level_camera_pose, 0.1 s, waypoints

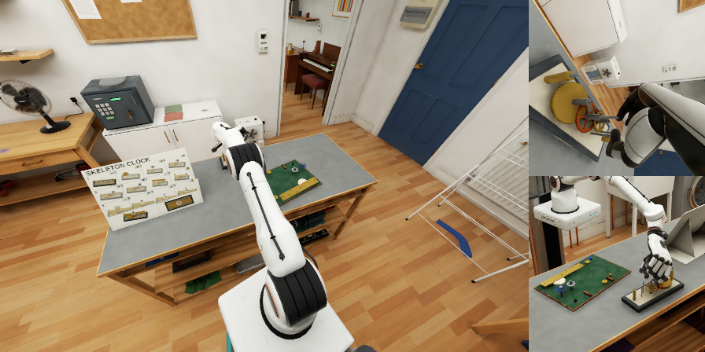R -116 687 935, 59 78 18, -28 -1 96, 9, tips 24 45 154, 25 89 156, 9 61 103, -14 58 88, -31 56 82. Camera 783, 0 72 70, 100 0 0
R471672484559578518472499596009t500500500i500500500m500500500r500500500l500500500

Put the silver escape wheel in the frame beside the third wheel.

R486669476559579517472500596009i500498500m500501502r500500504l501500502
